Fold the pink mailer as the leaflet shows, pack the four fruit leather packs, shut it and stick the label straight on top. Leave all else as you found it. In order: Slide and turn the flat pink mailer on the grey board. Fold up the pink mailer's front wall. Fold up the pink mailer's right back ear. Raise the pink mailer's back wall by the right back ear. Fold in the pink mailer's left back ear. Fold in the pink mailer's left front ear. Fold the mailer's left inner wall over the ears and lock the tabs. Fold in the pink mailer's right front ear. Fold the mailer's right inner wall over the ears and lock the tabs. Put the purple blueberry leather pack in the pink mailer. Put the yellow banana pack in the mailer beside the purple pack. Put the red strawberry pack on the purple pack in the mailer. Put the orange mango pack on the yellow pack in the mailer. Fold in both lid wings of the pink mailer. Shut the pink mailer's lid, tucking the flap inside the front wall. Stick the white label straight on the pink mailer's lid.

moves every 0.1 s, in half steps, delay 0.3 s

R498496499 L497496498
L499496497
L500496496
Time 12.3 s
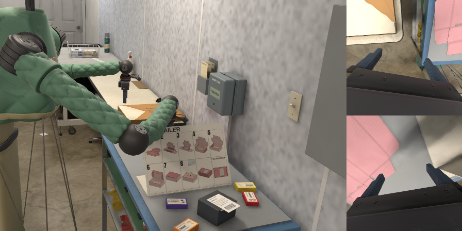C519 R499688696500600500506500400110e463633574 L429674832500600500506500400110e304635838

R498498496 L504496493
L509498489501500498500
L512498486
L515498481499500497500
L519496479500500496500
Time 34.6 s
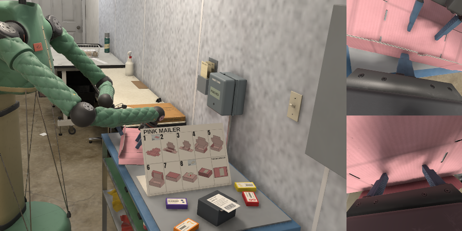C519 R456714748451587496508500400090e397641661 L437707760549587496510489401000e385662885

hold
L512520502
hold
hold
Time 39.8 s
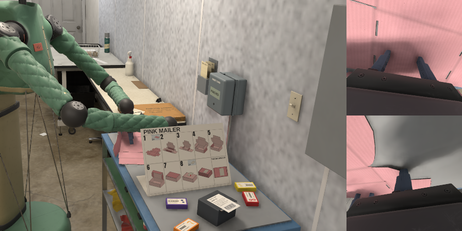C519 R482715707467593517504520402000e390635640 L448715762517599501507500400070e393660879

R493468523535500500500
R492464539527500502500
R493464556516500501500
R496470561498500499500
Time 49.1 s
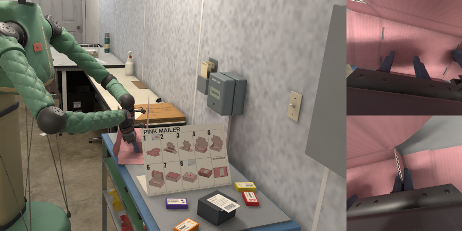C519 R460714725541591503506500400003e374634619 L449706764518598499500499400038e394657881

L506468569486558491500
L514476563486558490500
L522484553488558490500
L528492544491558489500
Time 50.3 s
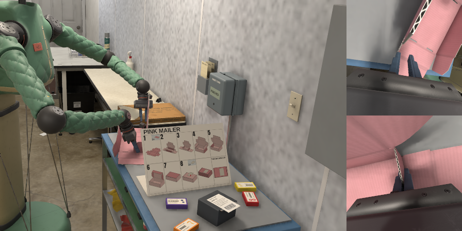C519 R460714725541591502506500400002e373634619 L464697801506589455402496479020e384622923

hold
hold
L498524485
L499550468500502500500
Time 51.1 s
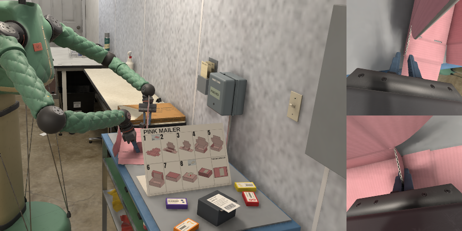C519 R460714725541591502506500400002e373634619 L467706799502588453400500495020e387627918

L444488485508492467500
L449486476512492468500
L461488465517492472500
L467488458522492475500
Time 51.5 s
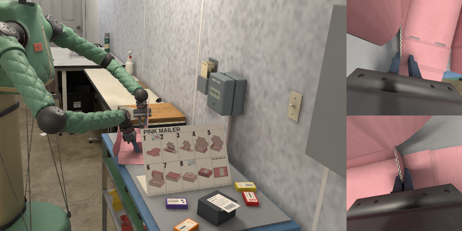C519 R460714725541591502506500400002e373634619 L459709795519588456402516491020e382628921

L475490453528492477500
L484494451531492480500
L494496444532490485500
L506496441531490487500
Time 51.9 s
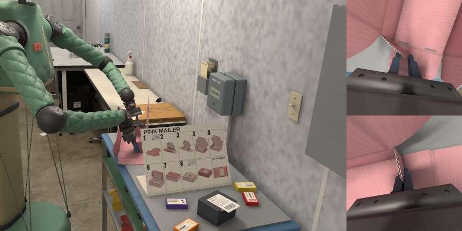C519 R460714725541591503506500400002e373634619 L452707787538588472407536489020e382636916

L520498443527492487500
L533500445522494488500
L549502456518496489500
L554504468511498491500
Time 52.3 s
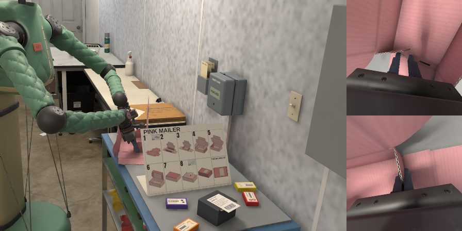C519 R460714725541591503506500400002e374634619 L453707775549587494413548493020e390647899

L536500484506498495500
L507492496502500499500
L485460502
L469430505499500502500e513478512
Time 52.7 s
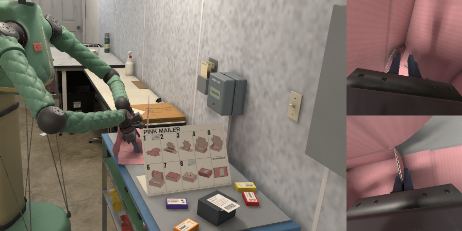C519 R460714725541591502505500400003e374634619 L463708768554584503416554495020e397650887

L464440508500500515500
L466466508499500529500
L466482508498500535500
L459486512498500533500
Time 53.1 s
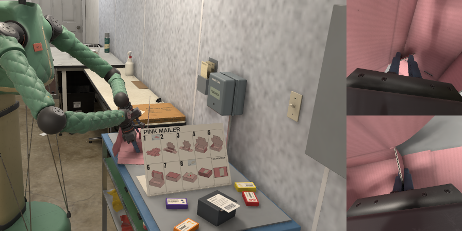C519 R460714725541591502505500400002e373634619 L458697769550586503414550495020e399646889

L436492524499500529500
L415498532499500525500
L403500537498500520500
L400502538498500520500
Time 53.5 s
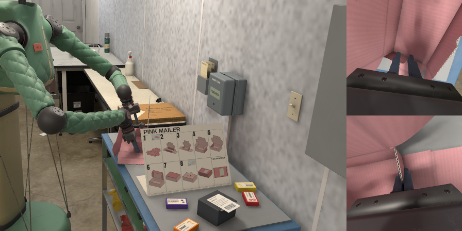C519 R460714725541591502505500400002e373634619 L448695772528596502404528495020e398644893

L400504538500500521500
L403504535500500521500e470492537
L399504536499500523500
L410500535500500521500
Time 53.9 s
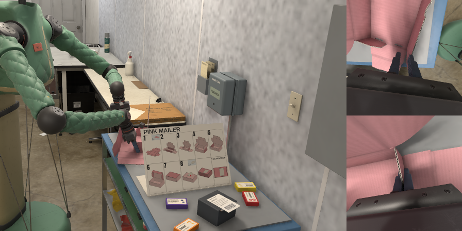C519 R460714725541591502505500400002e373634619 L427695781514599500401514495020e390644902

L441500522
hold
L498500499
hold
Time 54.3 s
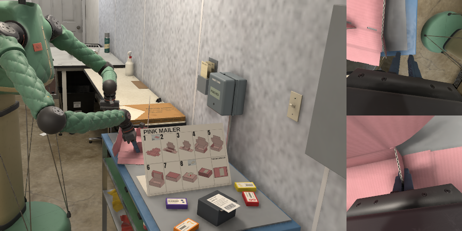C519 R460714725541591502505500400002e373634619 L409696788501600500400501495020e383642910

hold
hold
L506522506500504500540
L514548510500506500540
L514560510500504500540
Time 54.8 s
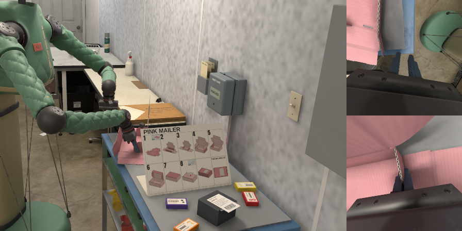C519 R460714725541591502505500400002e373634619 L409696788500600500400500495020e383642910

L516556509500502500535
L533524514
L553492518
L566488510
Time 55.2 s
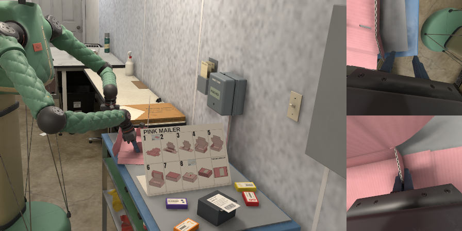C519 R460714725541591502505500400002e373634619 L412707790500600500400500498064e380643911

L566486491
L556482467
L545480449
L527486433
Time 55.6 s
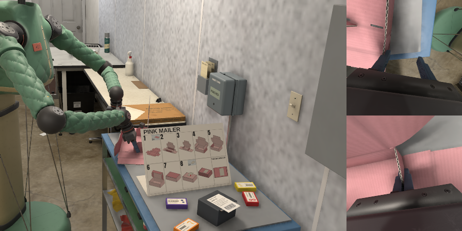C519 R460714725541591502505500400002e373634619 L424707792500600500400500498069e384641909

L510492428
L488500431
L473504439
L478504462
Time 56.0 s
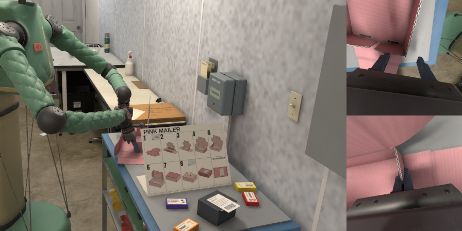C519 R460714725541591502505500400002e373634619 L433704780499600500400499498069e392646897

L491500487
hold
hold
hold
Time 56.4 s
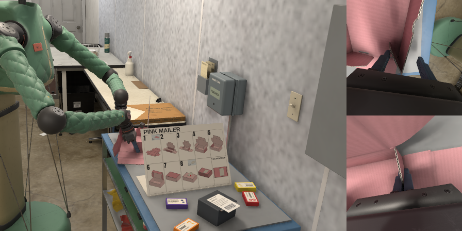C519 R460714725541591502505500400002e374634619 L429705770500600500400500498069e394650891

hold
hold
L498498501
hold
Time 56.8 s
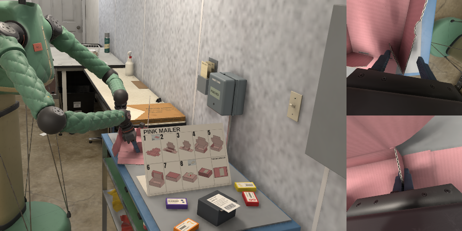C519 R460714725541591502505500400002e373634619 L429705770500600500400500498069e394650891

hold
hold
L507502496500500500460
L517504493500500500460
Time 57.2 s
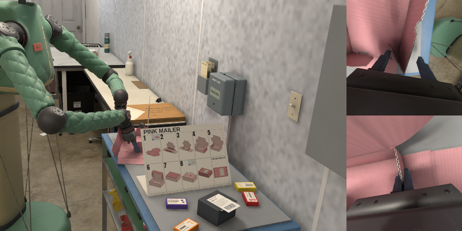C519 R460714725541591502505500400002e373634619 L429705770500600500400500498069e394650891

L521504492500500500460
L519504493
L509502497500500500462
L502502499
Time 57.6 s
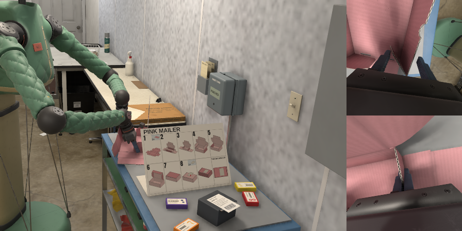C519 R460714725541591502505500400002e373634619 L432706769500600500400500498049e395650889

hold
L500496500500500500497
hold
hold
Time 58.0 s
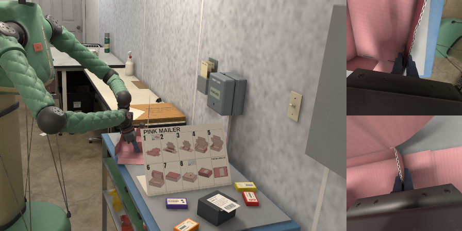C519 R460714725541591502505500400002e373634619 L434707769500600500400500498011e395650889

L498498499501500498529
hold
hold
hold
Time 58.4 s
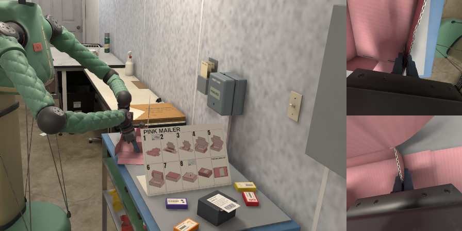C519 R460714725541591502505500400002e373634619 L434706769500600500400500497018e396650888

hold
L508492500499500491500
L520484502499500477500
L519460506501500475500e512480508
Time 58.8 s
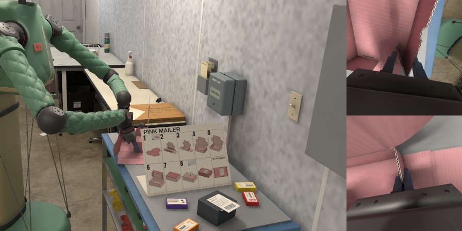C519 R460714725541591502505500400002e373634619 L434707769500600500400500498040e396650888

L512430508501500482500e519472512
L508436507499500489500
L501472504499500496500
hold
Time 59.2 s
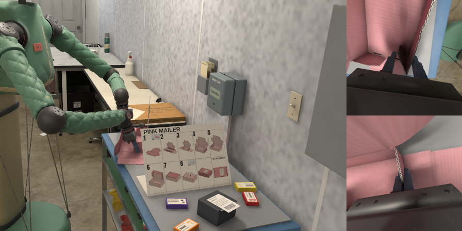C519 R460714725541591502505500400003e373634619 L438698770515599500401515498040e397646891

hold
hold
L500498527493476504460
L503496557483452509500
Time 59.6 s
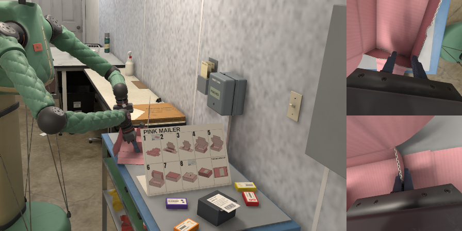C519 R460714725541591502505500400003e374634619 L438695771517598500402517498039e397645892

L503496572479444512500
R496512501501498502500 L504496570478444510500
R496512499510498501500 L506498569478442510500
R496510499518498501500 L507498567480444511500
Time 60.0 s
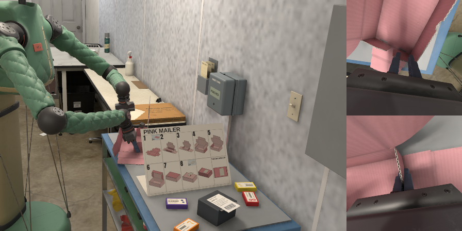C519 R460714725541591502505500400003e373634619 L439695780512599494406510468000e389645902

R496510499514498502500 L508502563480444511500
L512506564480444511500
R496510499502498501500 L521516569482442511500
L526526571483442514500
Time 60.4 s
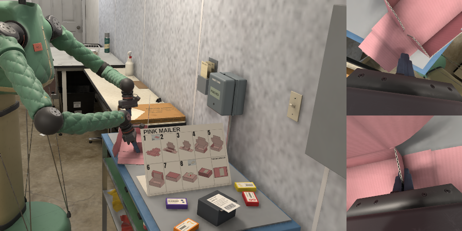C519 R460714725541591510506508401002e371634617 L440695795509598483428495431000e375642916

L528534571485442514500
L531534568488444513500e468492522
L534536567486442512500
L533534564486446510500
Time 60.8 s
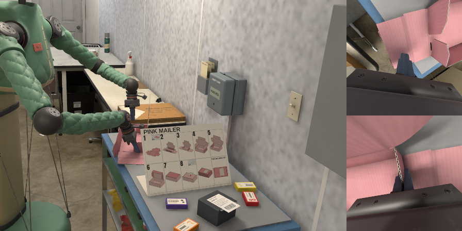C519 R460714725541591510506509401002e370634617 L446700811509596474465479409000e364639925

L516520536494468506500
L505504512
L499498498500500500500
hold
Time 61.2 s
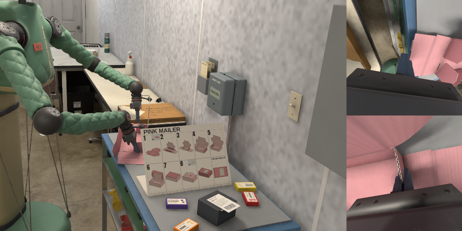C519 R460714725541591510506509401002e370634617 L452707824511595470500469405000e358638928

hold
hold
hold
hold
L497496497
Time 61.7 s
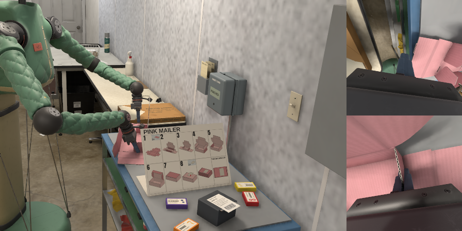C519 R460714725541591510506509401002e370634617 L453708824511595469502469405000e358638929

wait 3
L498522487496500499500
L497544474494500500500
L497534468494500500500
L501504471
